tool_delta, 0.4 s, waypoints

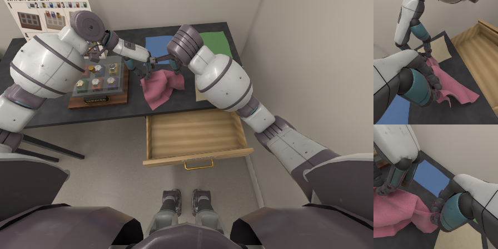R -46 522 501, 0 100 3, -17 -3 98, 0, tips 22 53 151, 29 71 154, 6 68 153. L -190 524 475, 1 100 -1, -97 1 -23, 0, tips 19 -53 151, 31 -68 155, 6 -63 151. Base. Head 0 66. Camera 1522, 0 91 41, 100 0 0

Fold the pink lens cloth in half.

R497542536502501500500t502517492i500485494m500495498 L457498535500499500500t506480492i498516494m500501499 E499500
